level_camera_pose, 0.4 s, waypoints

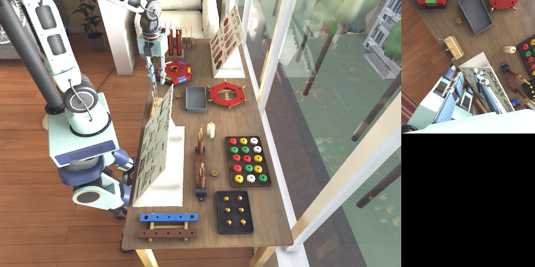R -166 638 859, 0 100 -1, 97 0 -26, 30. Base. Camera 921, 2 75 66, 100 -2 0
R458659465500600499597500474030 B500500500

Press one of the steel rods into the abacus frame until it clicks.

R447679478499600500600501503030
